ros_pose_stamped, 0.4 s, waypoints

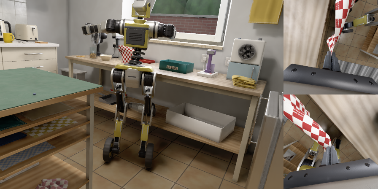R 253 25 967, 0 0 -100, 57 -82 0, 2. L 356 241 977, -4 -10 -99, -92 40 0, 2. Base. Camera -1660 -253 1121, 95 11 -28, 14 -99 8
right_pose: {position: {x: 0.2533, y: 0.0250, z: 0.9666}, orientation: {x: -0.955, y: -0.297, z: -0.001, w: 0.002}}
right_gripper: {position: 0.0024}
left_pose: {position: {x: 0.3562, y: 0.2406, z: 0.9769}, orientation: {x: 0.548, y: -0.835, z: 0.028, w: 0.044}}
left_gripper: {position: 0.0019}
base: {forward: 0.0000, left: 0.0000, turn_left: 0.000}

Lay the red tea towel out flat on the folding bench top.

right_pose: {position: {x: 0.2528, y: 0.0254, z: 0.9673}, orientation: {x: -0.955, y: -0.297, z: -0.001, w: 0.001}}
right_gripper: {position: 0.0031}
left_pose: {position: {x: 0.3543, y: 0.2416, z: 0.9779}, orientation: {x: 0.547, y: -0.835, z: 0.029, w: 0.043}}
left_gripper: {position: 0.0000}
base: {forward: 0.0036, left: -0.0011, turn_left: -0.023}
